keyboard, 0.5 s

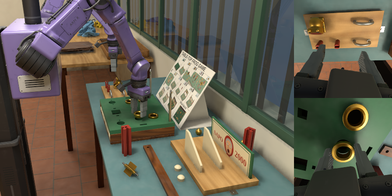R -33 554 1173, 0 100 0, 71 0 -70, 45. L -181 481 1604, 0 100 0, 4 0 -100, 70. Base. Camera 653, 0 38 92, 100 0 0

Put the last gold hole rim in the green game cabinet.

R> f10 s1 x10
